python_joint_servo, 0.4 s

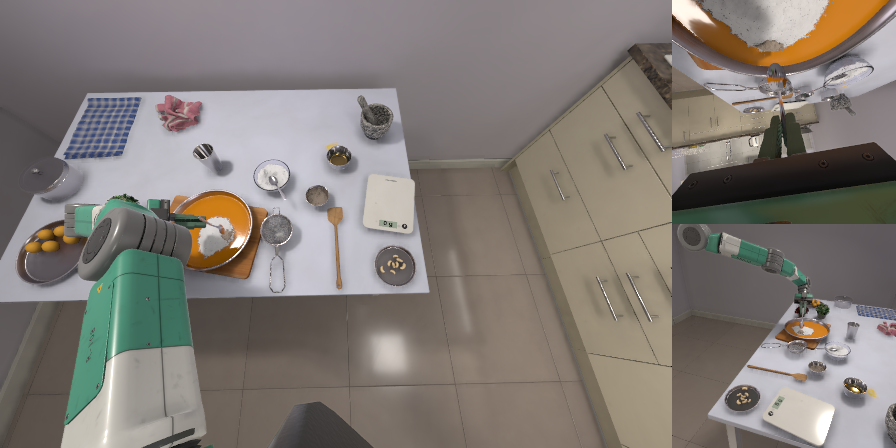R joints -59 76 -116 51 70 -112 152, 206 489 163, 64 -53 -56, 63 78 -1, 8. Torso joints 240. Camera 244 33 768, 29 22 -93, 60 -80 0
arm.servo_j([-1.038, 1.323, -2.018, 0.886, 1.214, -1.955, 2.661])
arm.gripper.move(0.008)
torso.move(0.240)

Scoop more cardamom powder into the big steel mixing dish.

arm.servo_j([-0.713, 1.419, -1.932, 1.251, 1.287, -1.867, 2.812])
arm.gripper.move(0.005)
